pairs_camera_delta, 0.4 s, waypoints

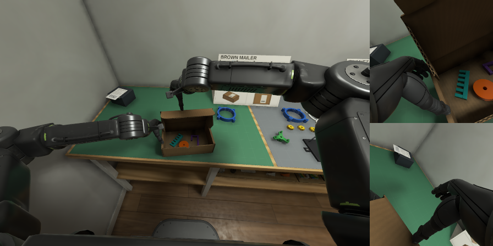R -32 -95 499, -8 54 84, -42 -78 46, 81, tips 13 -10 104, 18 89 104, 4 90 106, -10 90 102, -23 85 87. L -107 51 559, 32 63 71, 14 71 -69, 71, tips 16 3 105, 20 -81 105, 3 -81 105, -11 -81 102, -23 -80 90. Base. Head 2 47. Camera 526, 0 -68 -73

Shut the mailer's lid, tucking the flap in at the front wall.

R: position x=+3 y=+65 z=+4 rotation rx=-12.7 ry=+4.5 rz=-4.2 thumb thumb_x=+0 thumb_y=-1 thumb_z=+0 index index_x=+0 index_y=+0 index_z=+0 middle middle_x=+0 middle_y=+0 middle_z=+0 ring ring_x=+0 ring_y=+0 ring_z=+0 little little_x=-1 little_y=+3 little_z=-2 | L: position x=+2 y=+14 z=+13 rotation rx=+0.1 ry=-0.7 rz=+0.2 grip=-2 thumb thumb_x=-3 thumb_y=-2 thumb_z=+0 index index_x=-2 index_y=+1 index_z=+0 middle middle_x=+0 middle_y=+0 middle_z=+0 ring ring_x=+0 ring_y=+1 ring_z=+0 little little_x=+0 little_y=+0 little_z=+0 | base forward=+0 left=+0 turn_left=+0.0
